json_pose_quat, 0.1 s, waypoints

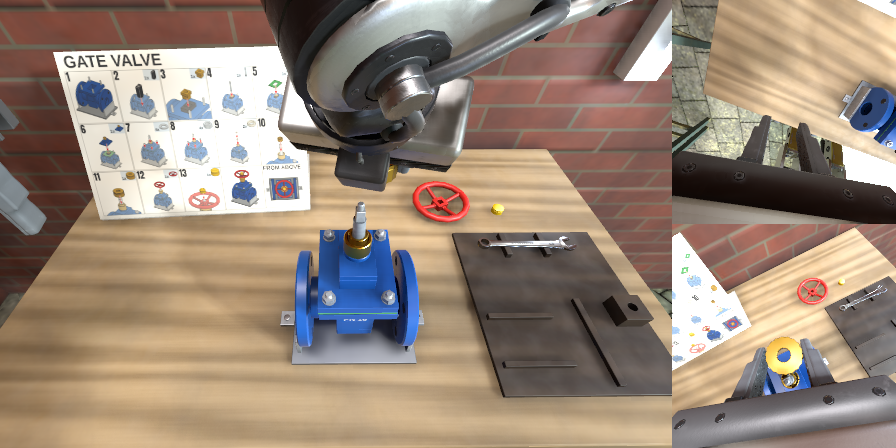R 371 -39 287, 61 -15 -77, -25 -97 0, 41. L 300 284 274, 0 0 -100, 17 -99 0, 33. Base. Head 0 49. Camera 118 0 476, 66 0 -75, 0 -100 0
{"right": {"position": [0.371, -0.039, 0.287], "rotation": [0.041, 0.935, -0.118, 0.333], "gripper": 0.041}, "left": {"position": [0.300, 0.284, 0.274], "rotation": [0.002, -0.996, -0.086, -0.001], "gripper": 0.033}, "base": [0.000, 0.000, 0.000], "head": [0.000, 0.849]}

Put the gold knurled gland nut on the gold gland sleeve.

{"right": {"position": [0.343, -0.024, 0.284], "rotation": [0.041, 0.936, -0.117, 0.329], "gripper": 0.036}, "left": {"position": [0.300, 0.284, 0.275]}, "head": [-0.006, 0.848]}
